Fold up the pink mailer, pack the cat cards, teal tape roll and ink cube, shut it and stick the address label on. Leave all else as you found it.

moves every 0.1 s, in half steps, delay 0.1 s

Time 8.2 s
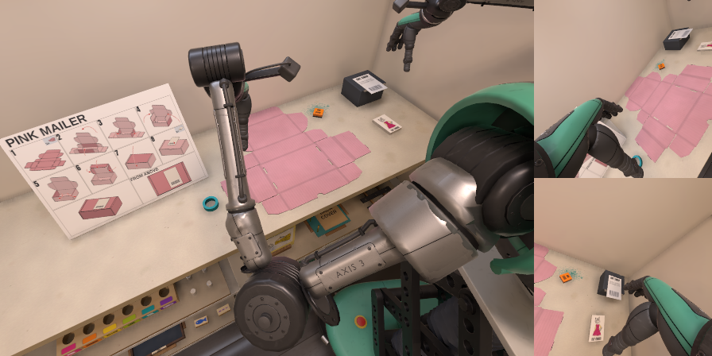C551 R591600441501600500492500600096t515488623i521606624m504606625r487607622l472604602e671554380 L486595365500600499508499400096t515512623i521394624m504394625r487393622l472396602e501599278

hold
Lm500502500
Li498500500m500519499r500511501l500502501
Li496500500m500544485r500542494l502524507
Li495500500m502555462r502563467l506554496
Lm502540457r503550448l507561468
Li498500500m502517469l505538455
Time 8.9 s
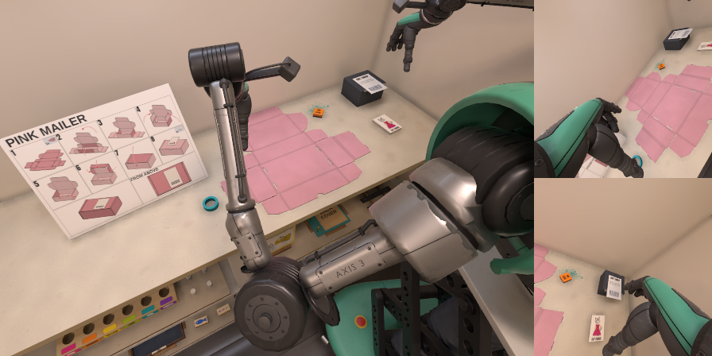C551 R591600441501600500491500600096t515488623i521606624m504606625r487607622l472604602e671554380 L486595365500600499508499400073t515512623i516395624m505453591r489457590l477451597e501599278

Ll501511465
Lm500501494l500500486
Lm500500496r500500498l501500496
Rm500498500 Lr500499496l501499497
Ri498500500m500481499r500489501l500498501 Ll500499497
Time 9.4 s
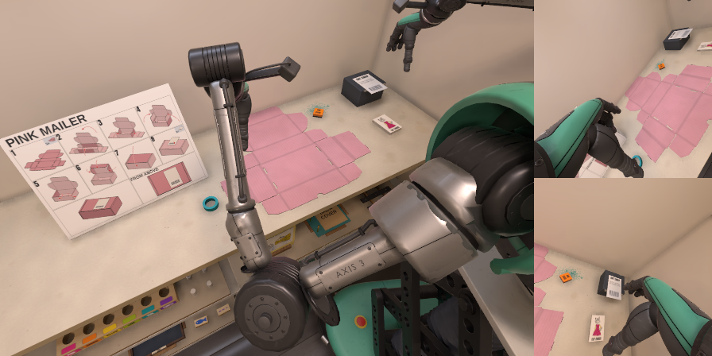C551 R591600441501600500491500600096t515488623i521606624m504606625r487607622l472604602e671554380 L486595365500600499508499400072t515512623i515394624m506456575r490460569l479462562e501599278

Ri496500500m500456485r500458494l502476507 Lr500500498
Ri495500500m502445462r502437467l506446496 Lr500500499
Rm502460457r503450448l507439468
Ri498500500m502483469l505462455
Rl501489465
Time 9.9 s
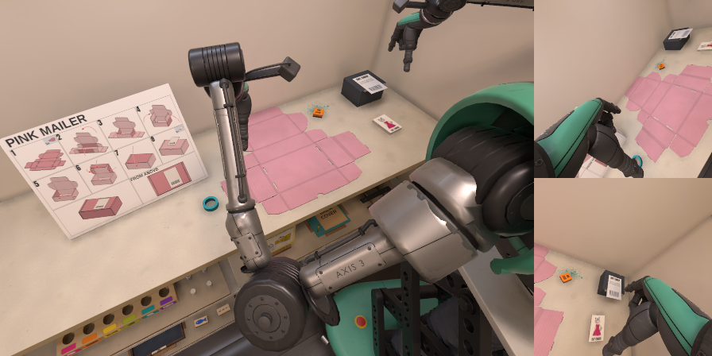C551 R591600441501600500492500600071t515488623i516604624m506544582r490540575l479538577e671554380 L486595365500600499508499400072t515512623i515394624m506456575r490460566l479461560e501599278

Rm500499494l500500486
Rm500500496r500501495l501500495
Rl501501497 B499502503
Rr500500498l501500498 B495505509
Rr500500499l500501499 B489511518
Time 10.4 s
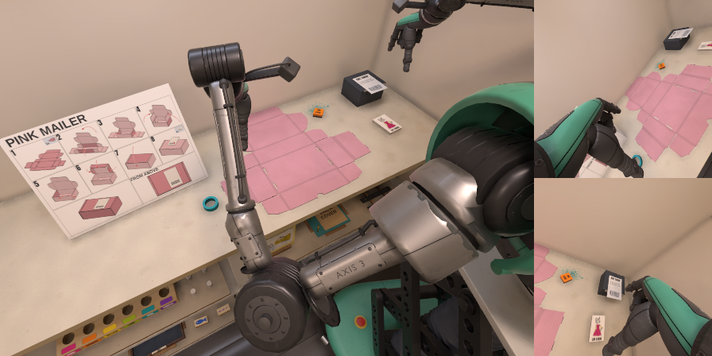C551 R590601441500600500490500600072t515488623i515606624m506544575r490540567l479538560e669554379 L485595364500600499509499400072t515512623i515394624m506456575r490460566l479461560e500598276

B484516528
B479522537
B475525544
B471529550
B469531555
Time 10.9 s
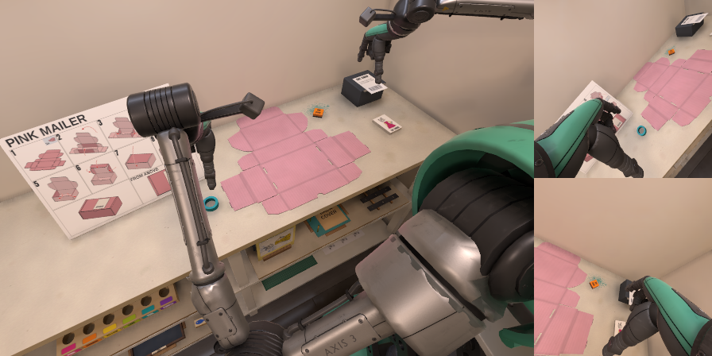C551 R559600423500600500477500597072t515488623i515606624m506544575r490540566l479539560e647554374 L466595332500600499523499403072t515512623i515394624m506456575r490460566l479461560e494598248

B467533558
B465533560
R501498497 B465533560
B467532558
B469531554
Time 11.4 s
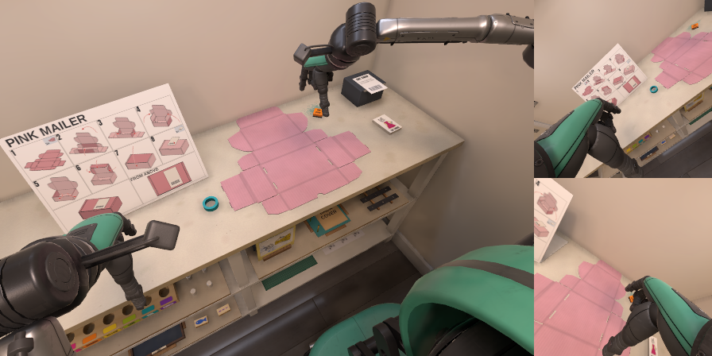C551 R519600388501600501457500590072t515488623i515606624m506544575r490540566l479539560e615554359 L447595280501600499543499410072t515512623i515394624m506456575r490460566l479461560e492599204

B472528549
B476524543
B480520535
B485516527
B490510517
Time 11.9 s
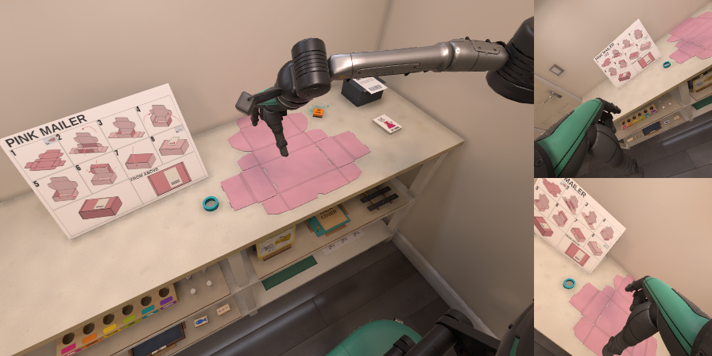C551 R496600360500600501444499583072t515488623i515606624m506544575r490540566l479539560e596554345 L440595242501600500555499417072t515512623i515394624m506456575r490460566l479461560e496599173

B496504508
hold
hold
hold
hold
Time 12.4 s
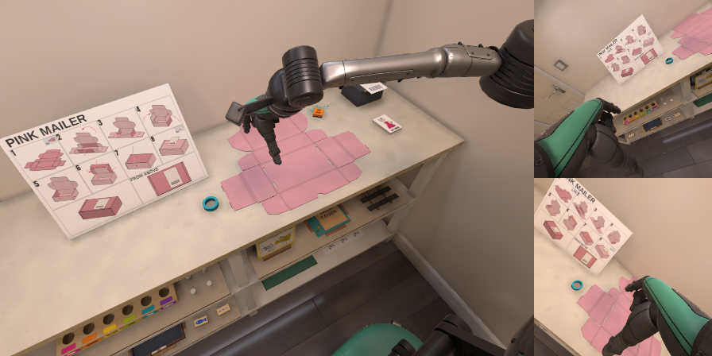C551 R494600358500600500443500582072t515488623i515606624m506544575r490540566l479539560e594554344 L440595240501600499557499418072t515512623i515394624m506456575r490460566l479461560e496599171

hold
R499502498 L499502498
R501514502e499508503 L501512502e498520510
R502528504e499520507 L502526504e497540517
R501542502e498536510 L501540502e496556520
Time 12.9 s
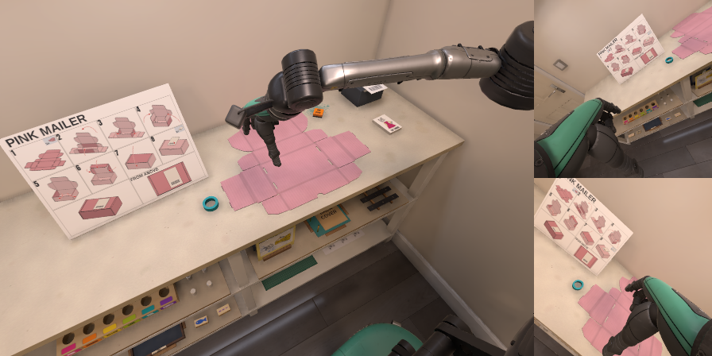C551 R494603358500600501443500582072t515488623i515606624m506544575r490540566l479539560e594556344 L440598239501600499557499418072t515512623i515394624m506456575r490460566l479461560e496603172

R498550501e497544513 L498548501e498562519
R498562501499500498500e496550513 L498558501499500498500e501568520
R500554500e497548513 L500552500e498562519
R500544500e498544514 L500544500e498554514
R500540500e498542514 L500540500e497552513
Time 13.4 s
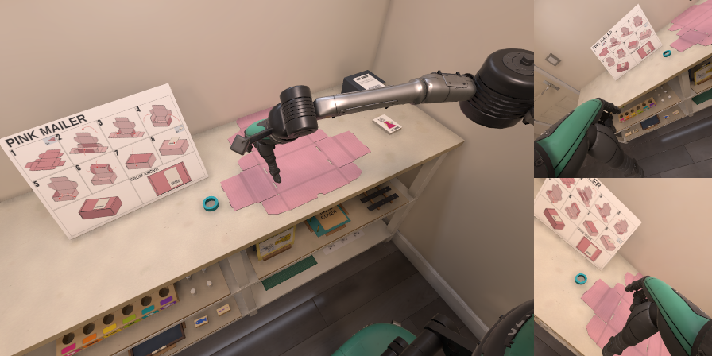C551 R494618358501600500443501582072t515488623i515606624m506544575r490540566l479539560e593568348 L440612239502600499557498418072t515512623i515394624m506456575r490460566l479461560e496619177

R500540500e498544514 L500542500e497552513
R500542500e499544516 L500542500e497552513
R500540500e499544516 L500542500e497552513
R501542502e499544516 L500542500e497554513
R502542499e497544517 L503542501e496554513
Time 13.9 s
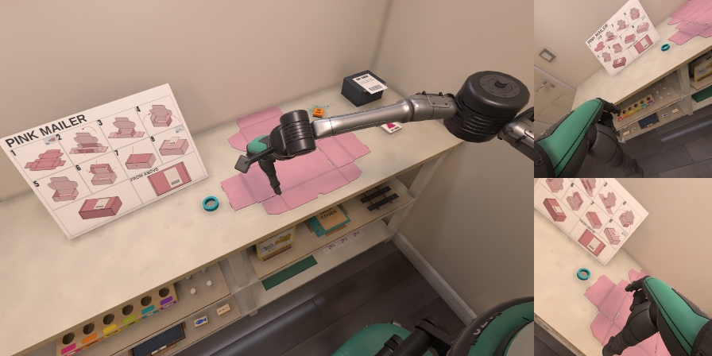C551 R494629358501600500443500582072t515488623i515606624m506544575r490540566l479539560e593580352 L440623239501600499557498418072t515512623i515394624m506456575r490460566l479461560e496632180

R502542499e497546517 L502544499e496556515
R500538500e497546517 L502540499e495554516
R500530500e497542517 L500532500e490550516
R501520497e497534517 L502520499501500502500e485544514
R501504497501500502500 Le488528513
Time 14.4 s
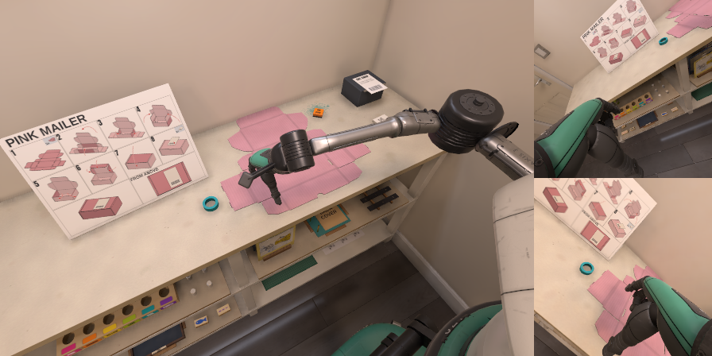C551 R494638358501600500443500582072t515488623i515606624m506544575r490540566l479539560e592591356 L440633239501600499557499418072t515512623i515394624m506456575r490460566l479461560e494646184

R501496497
R502492499 L501496497
hold
hold
hold
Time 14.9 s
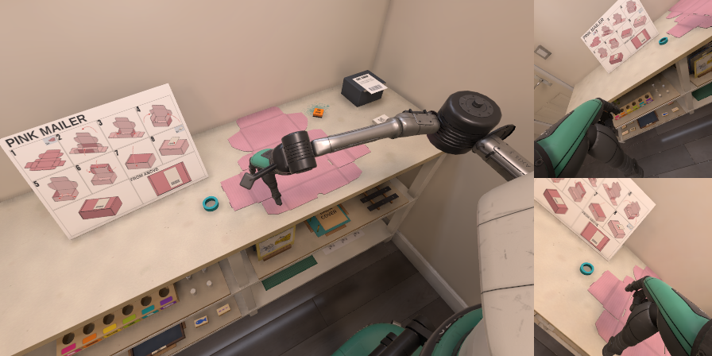C551 R494637358500600501443499582072t515488623i515606624m506544575r490540566l479539560e592591356 L440632239501600499557499418072t515512623i515394624m506456575r490460566l479461560e493647185

R499504498
R499506494496500500500
R498510487488500504500
R495514482480500505500e506506504
R492518475475500508500e506504504
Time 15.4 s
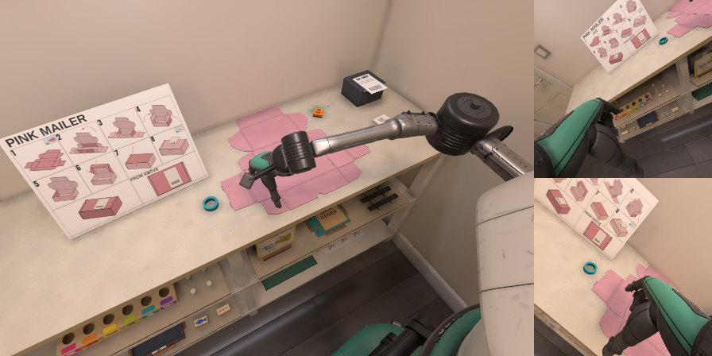C551 R493639355498600493443505582072t515488623i515606624m506544575r490540566l479539560e593592357 L440632239501600499557499418072t515512623i515394624m506456575r490460566l479461560e493647185

R490518467468502512500e509506504
R489518461460504513500e510512506
R486514455452506515500e513512507
R482510451446508518500e515514508
R478500448439512522500e517516507
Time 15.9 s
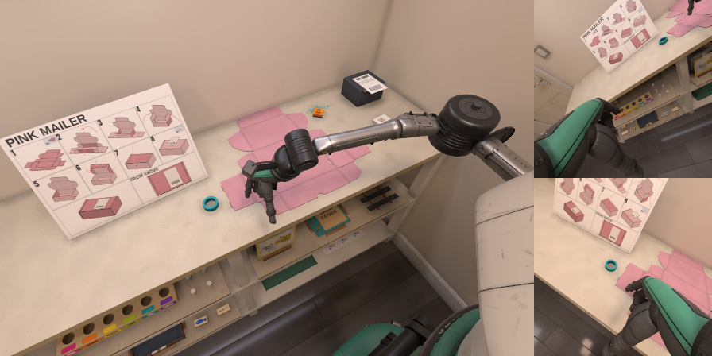C551 R489643343485589458444527578072t515488623i515606624m506544575r490540566l479539560e596594358 L440633239501600499557499418072t515512623i515394624m506456575r490460566l479461560e493647185

R478488448433516522500e520518508
R475474454428522525500e522518509
R472464467421528526500e525522510
R469450482415534527500e527522509
R469440505412540526500e529524508
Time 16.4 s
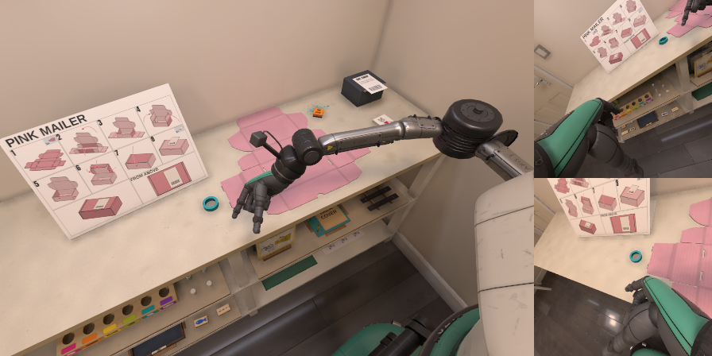C551 R481634331455540420449562560072t515488623i515606624m506544575r490540566l479539560e601599360 L440633239501600499557499418072t515512623i515394624m506456575r490460566l479461560e493647185

R469434531409548528500e529526508
R472432561406556527500e530526507
R479440596403562524500e532526506
R490452626402566523500e531526504
R506476654400572519500e533526504
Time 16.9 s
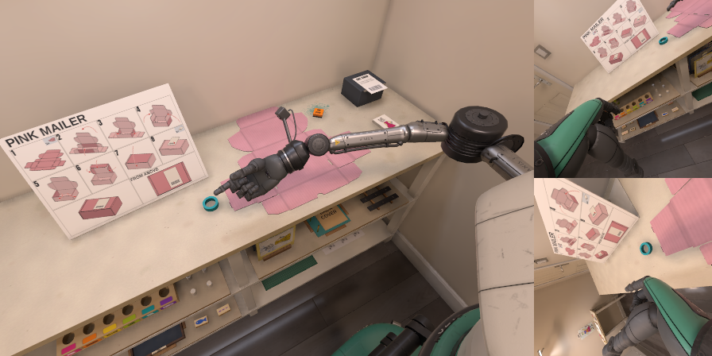C551 R473615351419465452452585520072t515488623i515606624m506544575r490540566l479539560e608605362 L440633239501600499557499418072t515512623i515394624m506456575r490460566l479461560e493647185

R525504675401578516500
R550532690403584513500
R578550700410590512500e539520503
R609558698424596509500e539516503
R634566681437598503500e538512501
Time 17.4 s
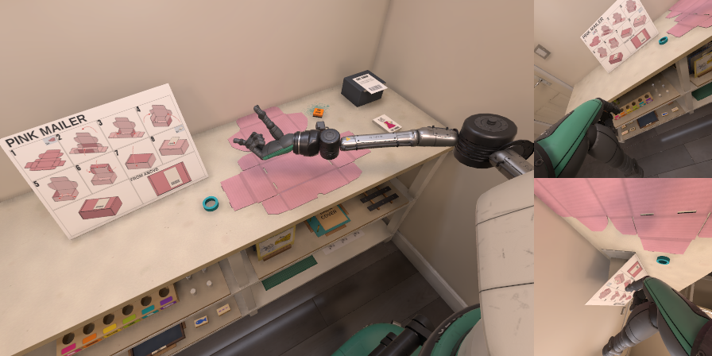C551 R489622404428455553442581491072t515488623i515606624m506544575r490540566l479539560e618610362 L440633239501600499557499418072t515512623i515394624m506456575r490460566l479461560e493647185

R653570654445596498500e538504499
R669580623447592493500e538504499
R680590591446588487500
R682590559445586483500
R661570535442582491500
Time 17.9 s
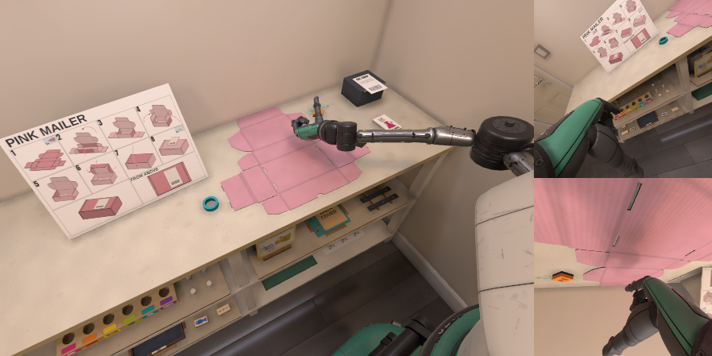C551 R536645435494498600444583498072t515488623i515606624m506544575r490540566l479539560e628611362 L440633239501600499557499418072t515512623i515394624m506456575r490460566l479461560e493647185

R602532520437574509500e487504500
R532498511435562531500e458504501
R485486496435552544500e445502501
R469486482434542547500e445502498
R464490469433534545500e452502497
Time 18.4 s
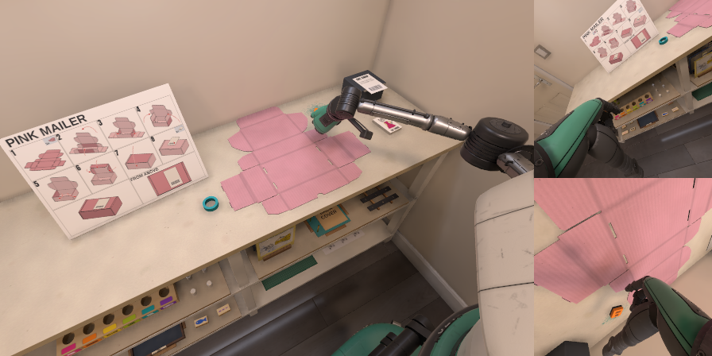C551 R547650435534557575422562488072t515488623i515606624m506544575r490540566l479539560e620612362 L440633239501600499557499418072t515512623i515394624m506456575r490460566l479461560e493647185

R462490461436528541500e456502497
R460490455438522538500e462504495
R459486454444518535500
R461484454449512532500
R466484459454508528500
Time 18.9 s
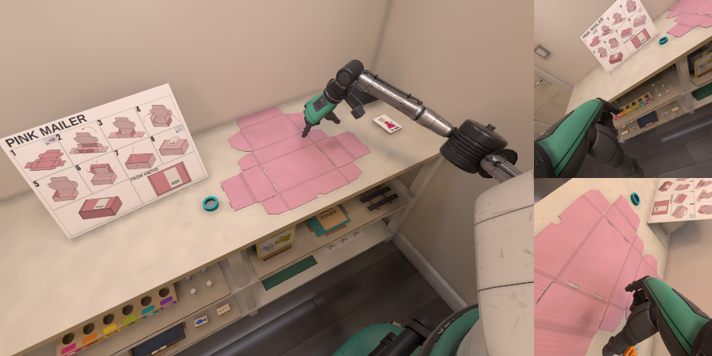C551 R536649422518595527404523482072t515488623i515606624m506544575r490540566l479539560e610613361 L440633239501600499557499418072t515512623i515394624m506456575r490460566l479461560e493647185

R471484465461506524500
R477484471470504520500
R485488479478504513500
R488492486484502508500
R495496494491500504500
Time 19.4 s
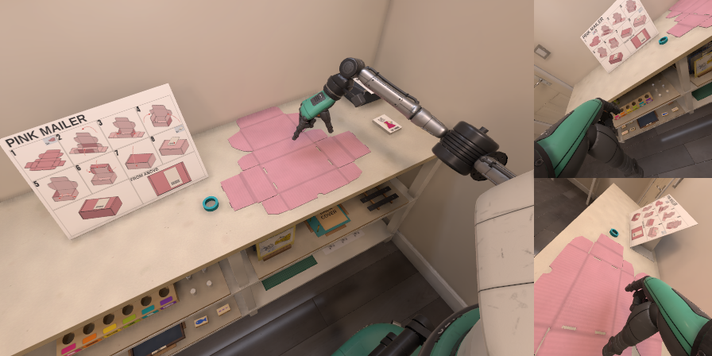C551 R530646414503600501402503482072t515488623i515606624m506544575r490540566l479539560e606613360 L440633239501600499557499418072t515512623i515394624m506456575r490460566l479461560e493647185

R499498498
hold
hold
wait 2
R500502500 L505518542504498491500t500495501i500504501e501486484
R500506500 L510536582507494483500t500490502i500510502e493482486
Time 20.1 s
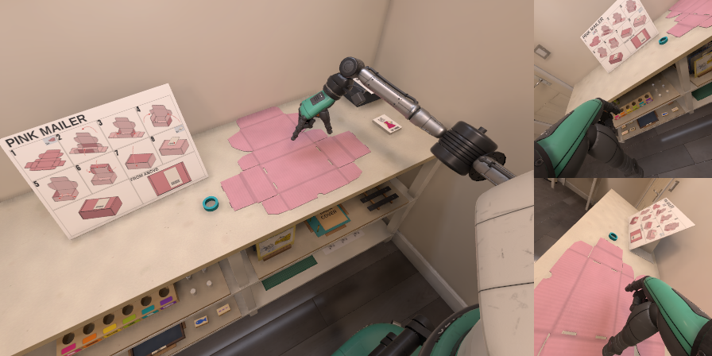C551 R530646414502600500402502482072t515488623i515606624m506544575r490540566l479539560e606613360 L440633240501600500557499418072t515512623i515395624m506456575r490460566l479461560e493646184

R500510500 L516544604508494480500t500489501i500512501e484486499
R500510500 L518538607509494482500t500489500i500513496
R500508500 L525532608508496485500t500490494i500511491
R500508500 L532526607508496485500t500489488i500512484
R500508500 L539520608507498487500t501489484i500506490
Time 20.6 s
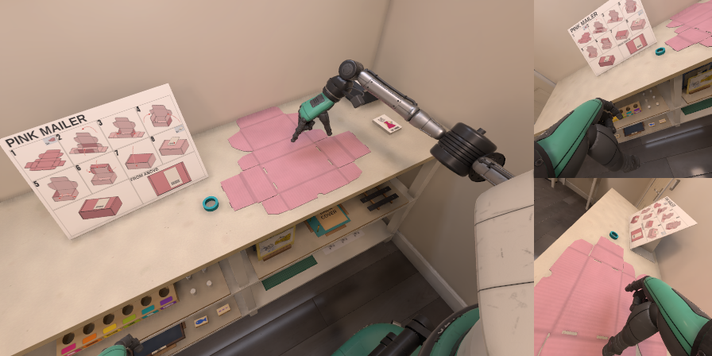C551 R530648414502600500402502482072t515488623i515606624m506544575r490540566l479539560e606614360 L446643266517598506560494420043t515494622i516416619m506456575r490460566l479461560e486642186

R500510500 L543516608505498488500t500495491i500503493
R500510500 L548512605504498491500t500498496i500500499
R502510499 L552508604505498493500t499496499i500504499m500500499r500500499l500500499
R502508499 L558502603506500495500t500498497i500502498l501500500
R503508501 L563500598504500496500t499498500i500502499
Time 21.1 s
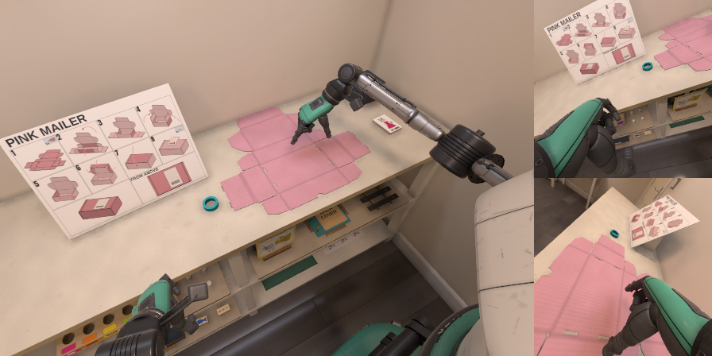C551 R530651414502600500402502482072t515488623i515606624m506544575r490540566l479539560e606615360 L458646294526596509561491421030t516484609i516422610m506456574r490460566l478461559e473632195

R501508502 L567498594505500497500t500494499i501506497m500500497r500500498l500499498
R500508500 L571498592t500499500i500500499m500500501r499500500l500499500
R499508498 L579494590504502500500t501501498i500498499m500500501r500500501l500500501
R500508500 L584492587504504503500
R500510500 L590492580504504504500t500502499
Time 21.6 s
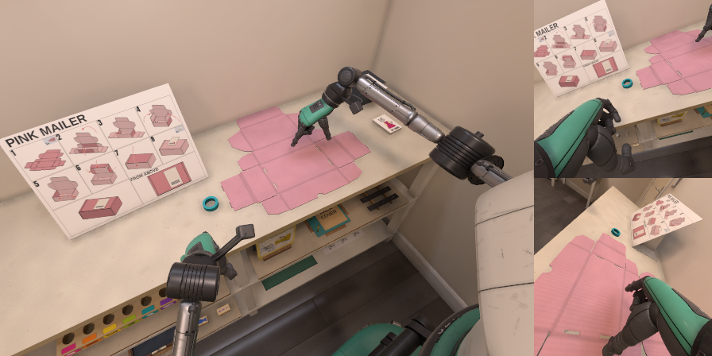C551 R530653414502600500402502482072t515488623i515606624m506544575r490540566l479539560e606616360 L476646317527596511560492420028t516483607i516423607m506456574r490460566l479461559e467636218

R500508500 L591494575505502506500
R502508499 L595496569506502508500
R502508499 L599496564507504510500
L603500558509504513500
L606504550510504515500
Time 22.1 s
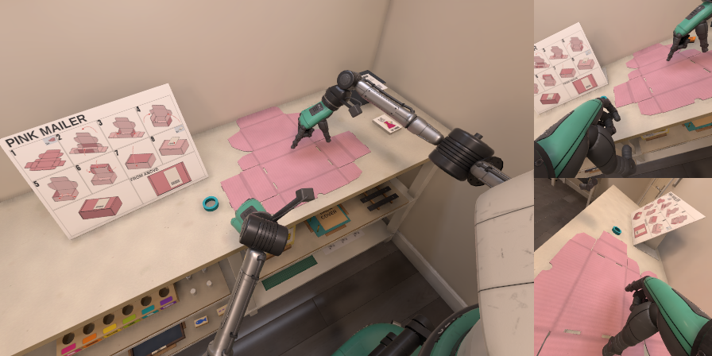C551 R530656414502600500402502482072t515488623i515606624m506544575r490540566l479539560e606617359 L501645335521597515558500418029t516484607i516423607m506456574r490460566l479461560e473642244

L608512542511506517500
L610520536513506521500
L609530526516508523500e539514552
L604544515518510527500e542522535
L587556503520512530500e537528511
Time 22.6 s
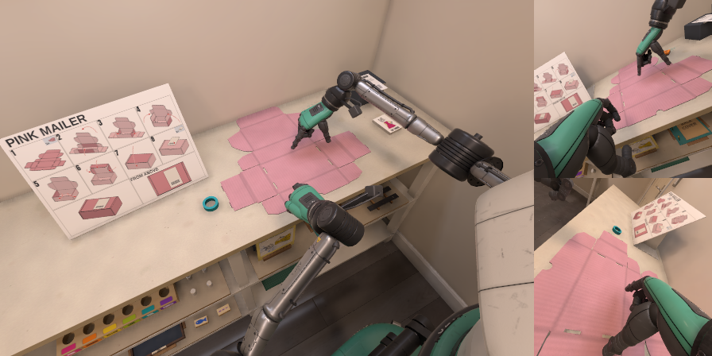C551 R530656414502600500402502482072t515488623i515606624m506544575r490540566l479539560e606617360 L528650345504597526552520417029t516484607i516423607m506456574r490460566l479461560e484647259

L564568495522512531500e522526491
L534576483522514531500e497518468
L509576478519514529500e484512454
L496548484512510519500
L497518495
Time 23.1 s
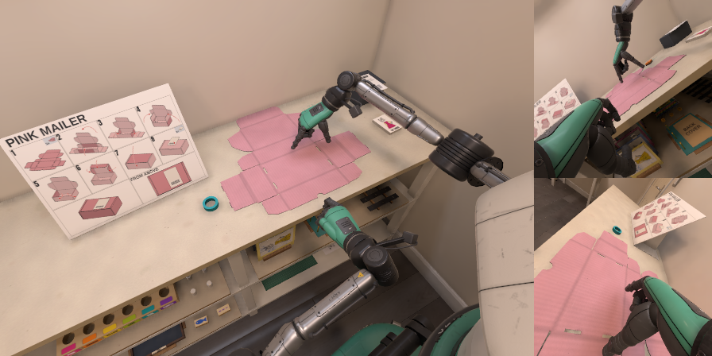C551 R530656414502600500402502482072t515488623i515606624m506544575r490540566l479539560e606617360 L538668343483589543534546418029t516484607i516423607m506456574r490460566l479461560e485651252

R500500500
hold
R500504500 L499500498
R500526500 L501508497
R500552500 L500516496
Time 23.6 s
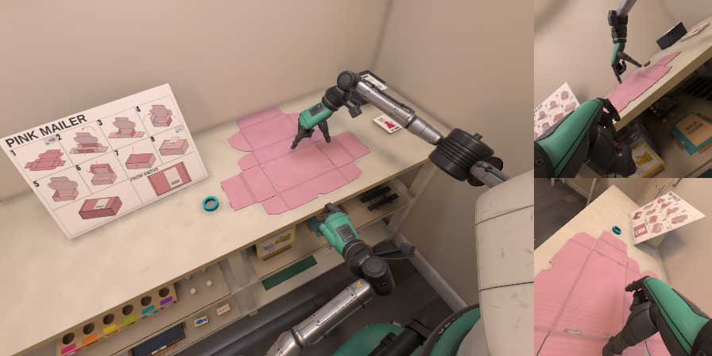C551 R530656414502600500402502482072t515488623i515606624m506544575r490540566l479539560e606618359 L538669343483588544532547418029t516484607i516423607m506456574r490460566l479461560e485651252

R500554500 L501512497
R500542500
R500530500
R502530499
R502532499
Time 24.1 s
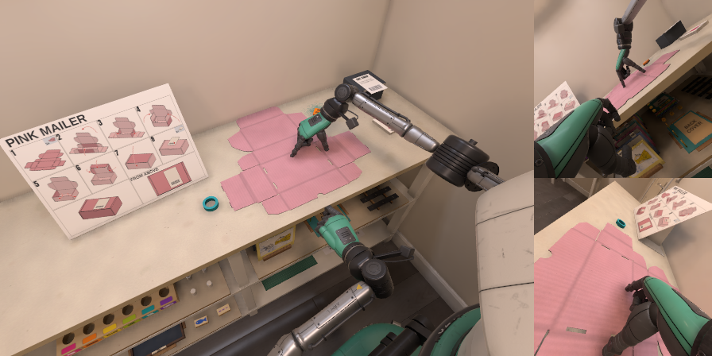C551 R530666414501600500402501482073t515487623i515606624m506544575r490540566l479539560e605621358 L538670342483588544532548418029t516484607i516423607m506456574r490460566l479461560e485652251

hold
hold
Rt501502501 L497502504
hold
R504530503500500496500t501503501i501500500
Rt502503501 L496502506
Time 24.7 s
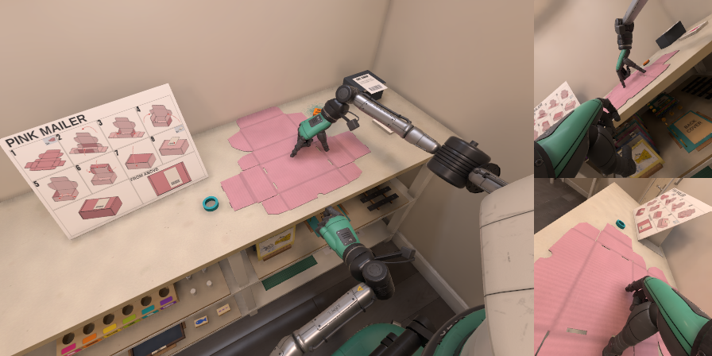C551 R530666414500600501402500481073t514486622i515606624m506544575r490540566l479539560e605621358 L538671342483588544532548418029t516484607i516423607m506456574r490460566l479461560e485652251

Rt502504501 L496502509
hold
hold
hold
Rt501504502
R504530496
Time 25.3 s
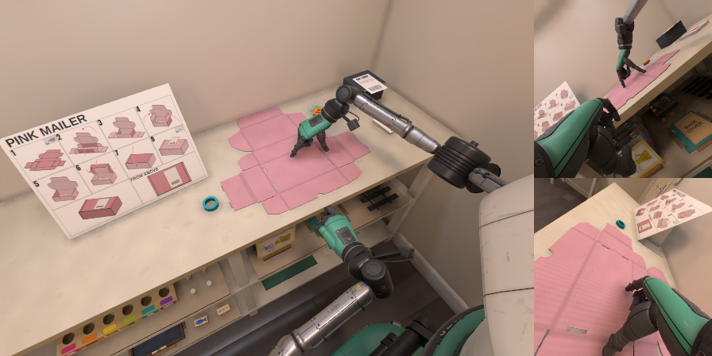C551 R530666414499600501402500481073t515487622i515606623m506544575r490540566l479539560e605621358 L538671342482588544532548418029t516484607i516423607m506456574r490460566l479461560e485652251

R511530481t501504501
R518530469i502499501
R523530461t505504501i504498501
R524530459t509504502i505496502
R524530459t511503502
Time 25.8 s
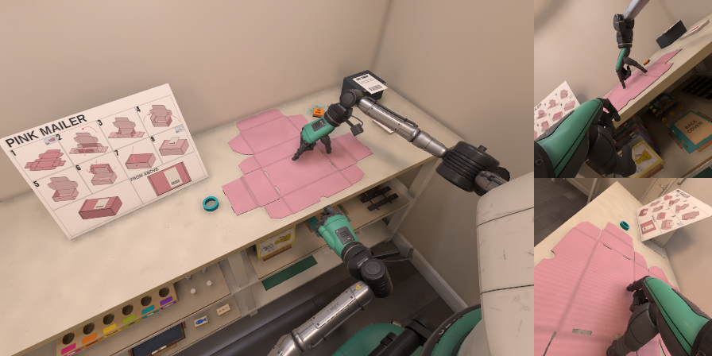C551 R533666408501600502402501481072t508488622i514608623m506544575r490540566l479539560e615627358 L538671343483588544532547418029t516484607i516423607m506456574r490460566l479461560e485652251

R525530461t512503502i504495502
R525530461t513504502
R525530461t514504502e547516492
R525530461i503496502
R525530461t512505502
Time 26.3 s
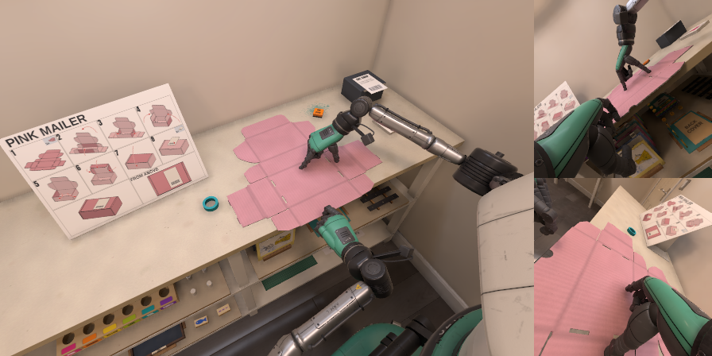C551 R537666399500600502402500481073t513487622i515606623m506544575r490540566l479539560e627630357 L538671343483588544532547418029t516484607i516423607m506456574r490460566l479461560e485652251

R525530461t511505502i503496502
R524530459t512505502i503495502
R524530459
R524530459
R524530459i502493502
